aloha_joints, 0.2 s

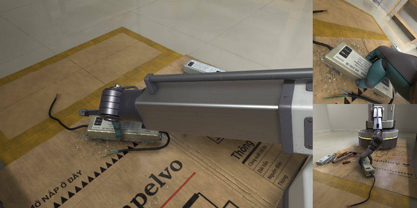R joints -17 69 240 -39 -58 87, 782 124 52, 3 4 -100, 63 -78 -1, 62, tips 14 7 123, 20 84 123, 4 84 123, -12 84 119, -28 87 105. Torso joints 10. Camera 325 434 655, 51 -53 -68, -72 -69 0
[-0.291, 1.205, 0.240, -0.684, -1.011, 1.515, 0.67, 0.014, 0.007, 0.123, 0.020, 0.084, 0.123, 0.004, 0.084, 0.123, -0.012, 0.084, 0.119, -0.028, 0.087, 0.105, 0.010]

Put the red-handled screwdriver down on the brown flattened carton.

[-0.269, 1.214, 0.248, -0.680, -1.006, 1.489, 0.51, 0.016, 0.055, 0.106, 0.020, 0.059, 0.121, 0.004, 0.067, 0.120, -0.012, 0.075, 0.118, -0.028, 0.088, 0.105, 0.011]
